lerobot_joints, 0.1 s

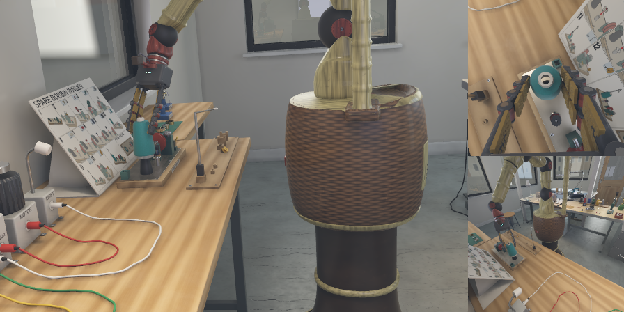R joints -5 -3 63 80 48 40 72, 570 185 155, 12 49 -86, 97 -24 0, 50. Torso joints 253. Base. Camera -76 1525 471, 27 -92 -28, -96 -26 -7
{"j1.pos": -5.4, "j2.pos": -2.8, "j3.pos": 62.5, "j4.pos": 79.7, "j5.pos": 48.1, "j6.pos": 40.0, "j7.pos": 71.7, "grip.pos": 38, "t1.pos": 252.6, "forward.pos": 0.0, "left.pos": 0.0, "turn_left.pos": 0.0}

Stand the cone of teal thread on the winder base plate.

{"j1.pos": -5.4, "j2.pos": -2.5, "j3.pos": 62.7, "j4.pos": 79.6, "j5.pos": 48.4, "j6.pos": 39.8, "j7.pos": 71.4, "grip.pos": 31, "t1.pos": 252.6, "forward.pos": 0.0, "left.pos": 0.1, "turn_left.pos": 0.0}
